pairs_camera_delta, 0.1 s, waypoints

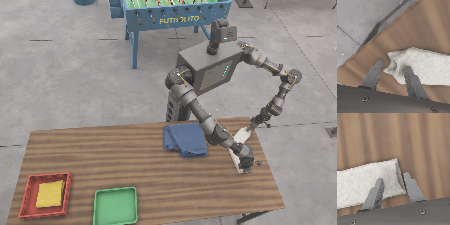R 524 387 1487, 25 47 85, 18 84 -51, 40. L 633 124 1696, -26 55 80, -67 49 -56, 44. Base. Camera 2239, 8 -57 -82

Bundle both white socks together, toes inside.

R: position x=-12 y=-22 z=-29 rotation rx=+1.0 ry=-0.3 rz=+0.2 grip=-1 | L: position x=+0 y=+0 z=+0 | base forward=+0 left=+0 turn_left=+0.0
